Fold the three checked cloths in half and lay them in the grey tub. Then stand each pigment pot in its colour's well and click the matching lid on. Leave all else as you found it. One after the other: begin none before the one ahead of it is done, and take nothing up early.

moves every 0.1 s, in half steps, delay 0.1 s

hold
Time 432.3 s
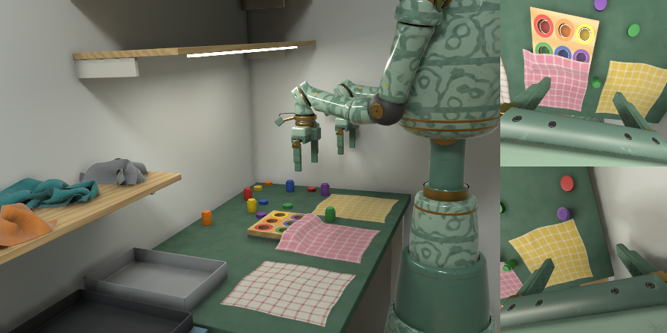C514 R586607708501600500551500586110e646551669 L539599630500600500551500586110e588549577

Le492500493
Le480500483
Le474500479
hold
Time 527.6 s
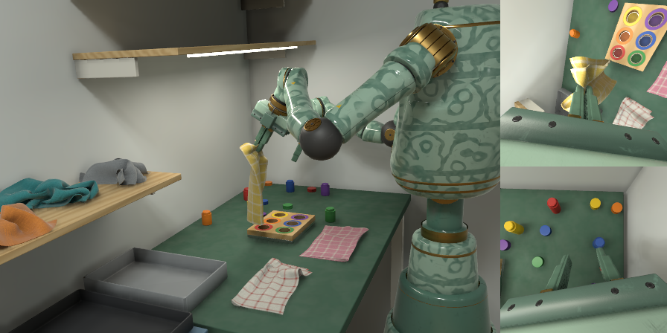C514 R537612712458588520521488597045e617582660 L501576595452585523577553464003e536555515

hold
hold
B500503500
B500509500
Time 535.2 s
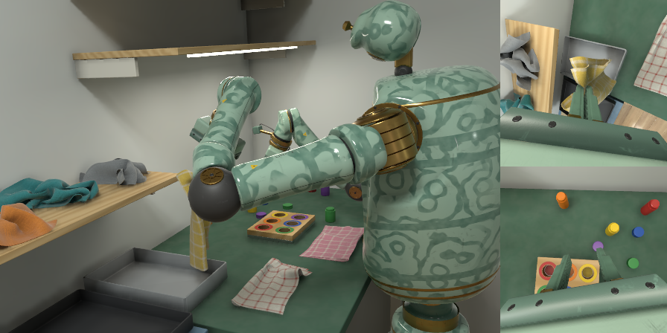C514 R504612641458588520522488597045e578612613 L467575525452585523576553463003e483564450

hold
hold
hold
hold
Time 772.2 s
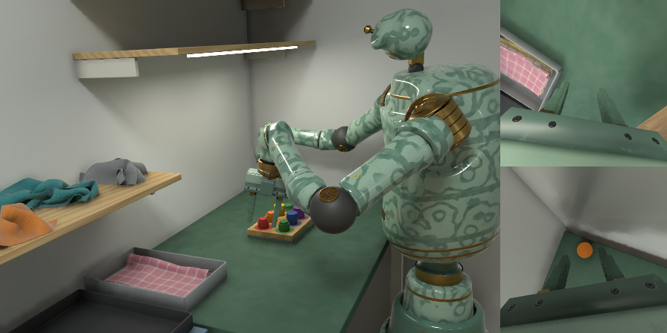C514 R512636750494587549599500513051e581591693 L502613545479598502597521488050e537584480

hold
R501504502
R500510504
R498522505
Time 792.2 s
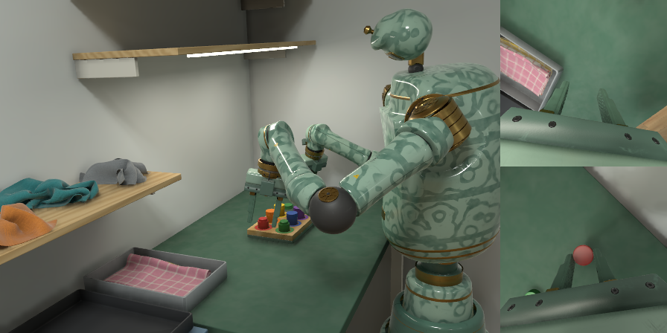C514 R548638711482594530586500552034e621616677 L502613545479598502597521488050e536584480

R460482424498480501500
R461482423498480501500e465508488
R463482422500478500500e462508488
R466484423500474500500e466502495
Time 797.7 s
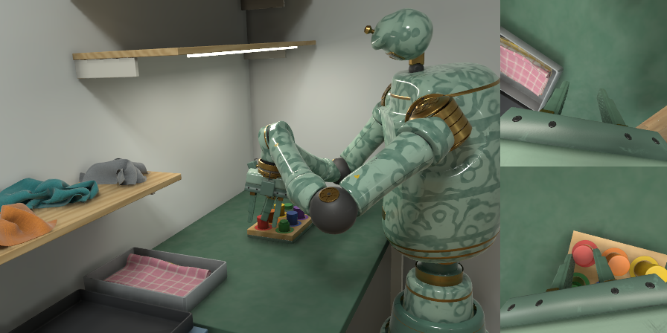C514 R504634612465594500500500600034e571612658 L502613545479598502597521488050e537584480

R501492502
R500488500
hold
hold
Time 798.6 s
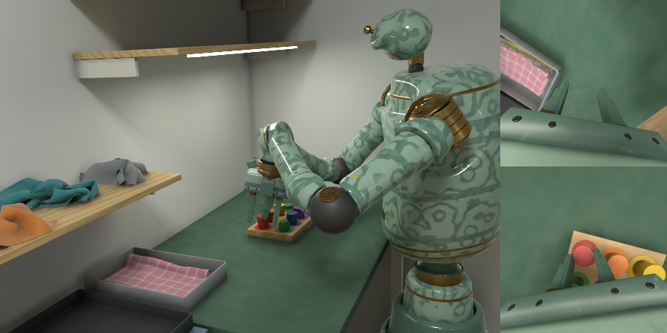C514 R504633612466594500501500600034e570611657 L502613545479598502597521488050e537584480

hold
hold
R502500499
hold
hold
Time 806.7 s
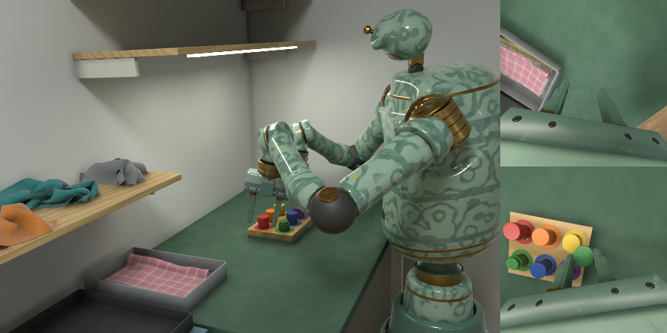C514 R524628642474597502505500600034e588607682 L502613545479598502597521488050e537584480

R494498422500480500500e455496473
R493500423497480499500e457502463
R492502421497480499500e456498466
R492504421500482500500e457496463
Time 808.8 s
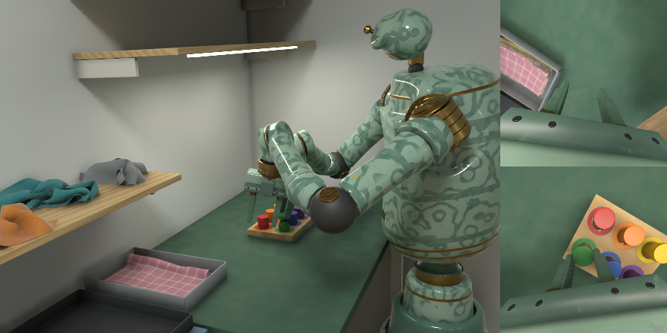C514 R519631605475597493475500597034e569608663 L502613545479598502597521488050e537584480

R497506499
R499506498
R499508498
R500508500
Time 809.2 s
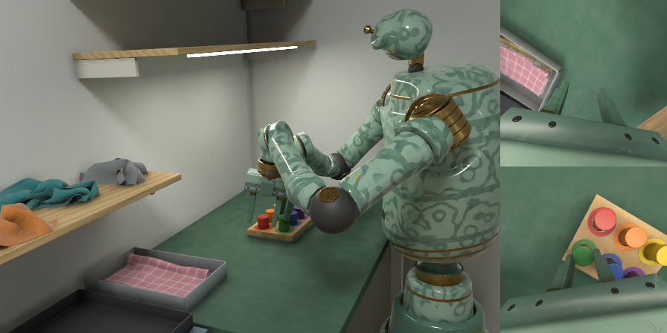C514 R519632604475597493475500597034e569609663 L502613545479598502597521488050e537584480

R500506500
R503506501
hold
R500504500
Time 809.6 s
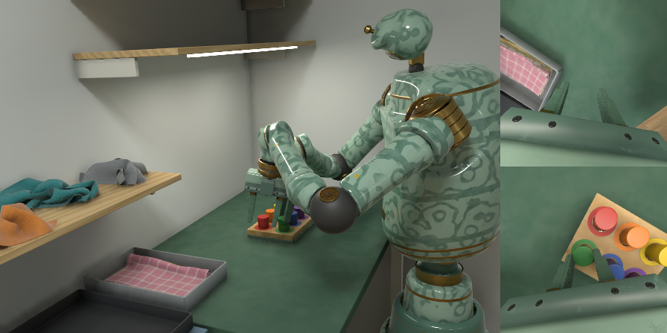C514 R519634604475597493475500597034e570609662 L502613545479598502597521488050e537584480

hold
hold
R500500500
R500504500
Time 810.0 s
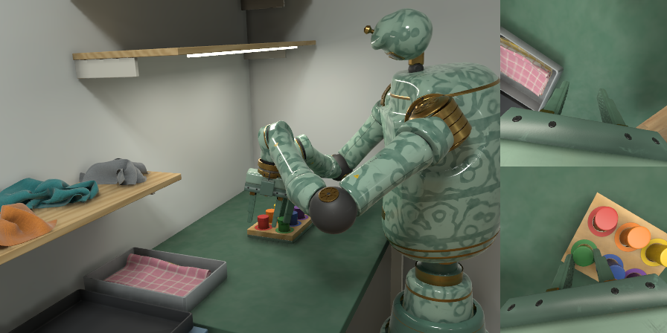C514 R519634604475597493475500597034e571610662 L502613545479598502597521488050e537584480

R500506500
R500508500
R500512500
R500514500e510512493
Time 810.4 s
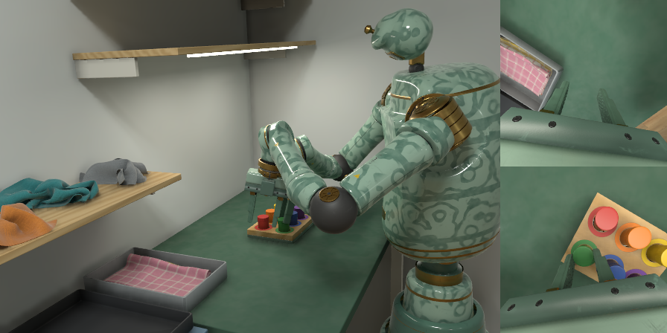C514 R519634604475596493475500597034e571610662 L502613545479598502597521488050e537584480

R498516501
R498518501502500499500
hold
hold
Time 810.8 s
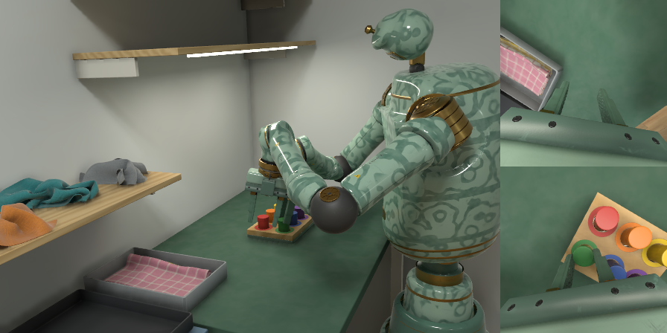C514 R519634604474596493475500597034e572611661 L502613545479598502597521488050e537584480

R498514501
R498510501
R498504501
R501498502
R501492502
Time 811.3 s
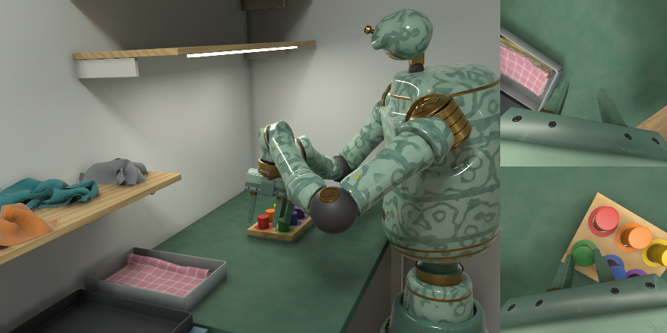C514 R519634604475596493475500597034e571611661 L502613545479598502597521488050e537584480

R501490502
R500492500
R500496500
hold
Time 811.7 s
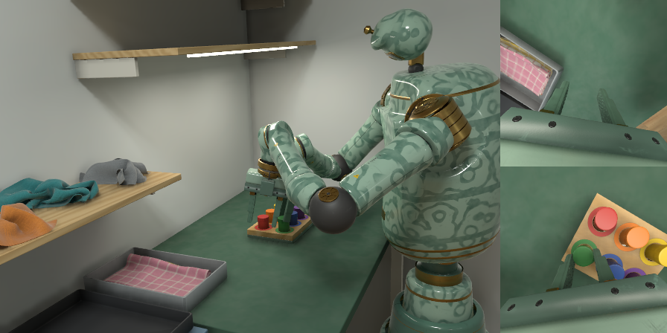C514 R519633604475597494475500597034e570610662 L502613545479598502597521488050e536584480

hold
R500502500
R500506500
R500506500
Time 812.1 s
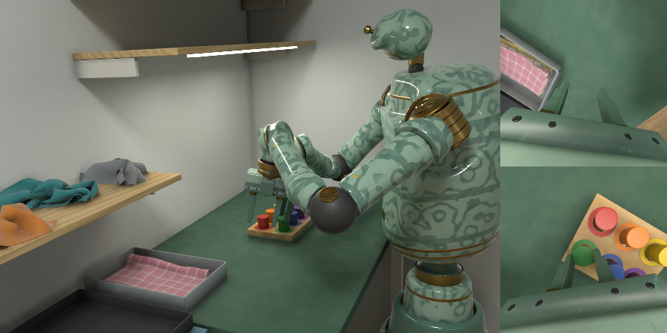C514 R519633604475597494475500597034e570610662 L502613545479598502597521488050e537584480

R500506500
hold
hold
R501500502500500500514
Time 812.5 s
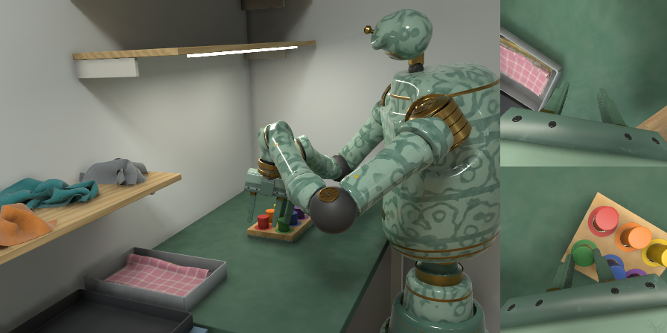C514 R519634604475597494475500597034e571610662 L502613545479598502597521488050e537584480

hold
hold
hold
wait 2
R502488499
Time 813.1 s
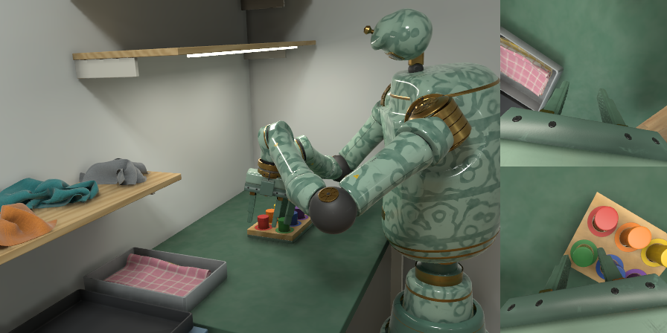C514 R519634604475597494475500597048e571610662 L502613545479598502597521488050e537584480

R501474502
R503458505
R506448513500500500512
R512452532500502500500
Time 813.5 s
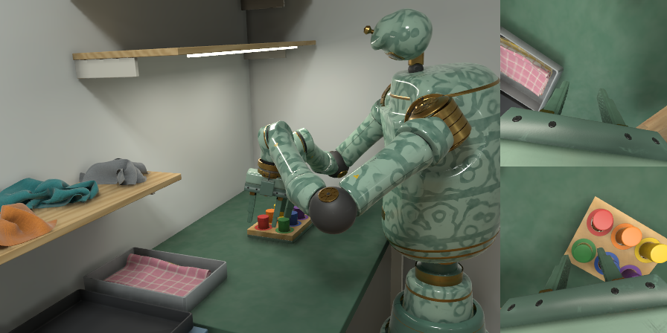C514 R519628605475597493475500597048e568607664 L502613545479598502597521488050e537584480

R517462552500504500513
R521470563499504498500
R523476571501504497511
R523480573502504499500e540478561
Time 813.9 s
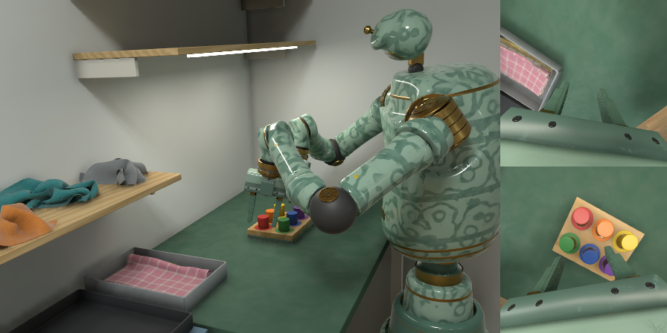C514 R522620617474596494477500597083e568599675 L502613545479598502597521488050e537584480

R523480573500504500512e547482557
R523480573499504498500e548478556
R523480573499504498511e549474554
R523480571502506499500e552474550
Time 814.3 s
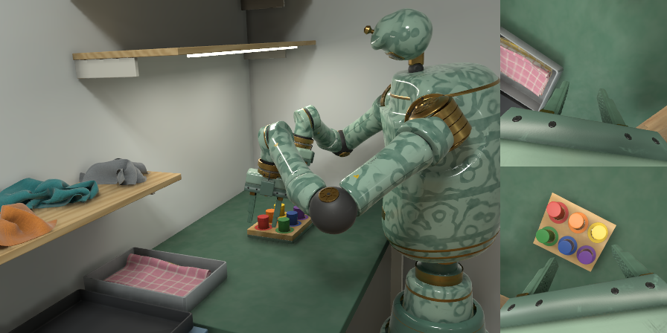C514 R527615633474596494480500598106e577594688 L502613545479598502597521488050e537584480

R522482565502504499504e550476542
R516486550500502500500
R511492530500502500500
R505496513
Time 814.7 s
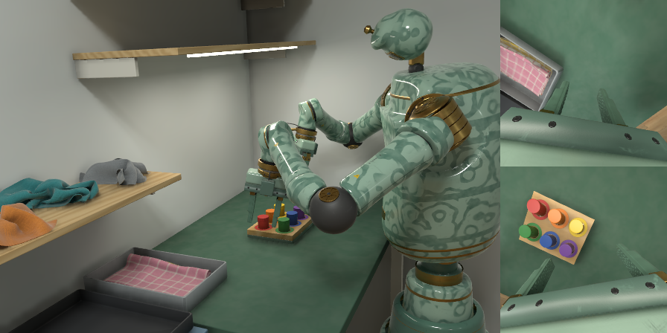C514 R531612645474596495483500598110e588589697 L502613545479598502597521488050e537584480

hold
hold
hold
hold
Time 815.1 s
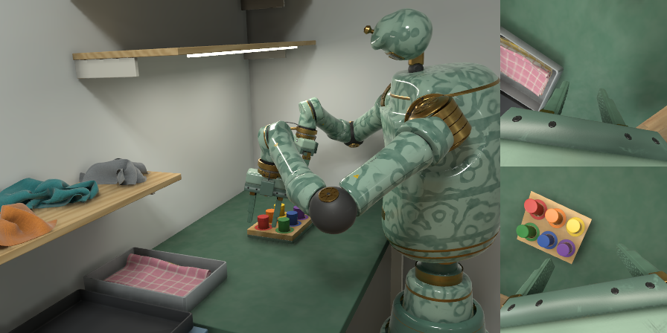C514 R532611646474597496483500599110e590588698 L502613545479598502597521488050e537584480

hold
hold
hold
hold
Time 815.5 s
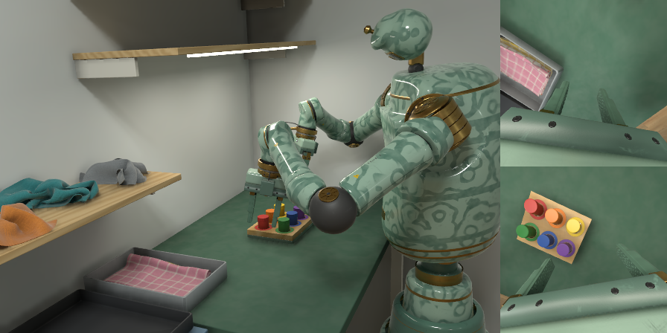C514 R532612646474597496483500599110e589588698 L502613545479598502597521488050e537584480

done
